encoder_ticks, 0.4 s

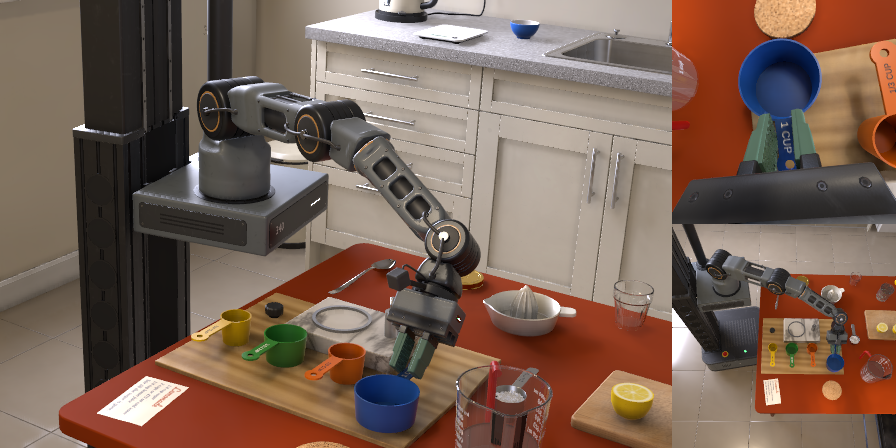R joints 32 77 36 -46 58 -91, 576 -462 74, -11 -65 -76, -99 16 0, 19. Torso joints 469. Base. Camera 997 -1848 818, -34 87 -35, 93 38 4
2417,2928,2461,1529,2704,1015,19,469,0,0,2048

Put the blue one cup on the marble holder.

2407,2878,2481,1542,2780,1070,0,469,0,0,2048
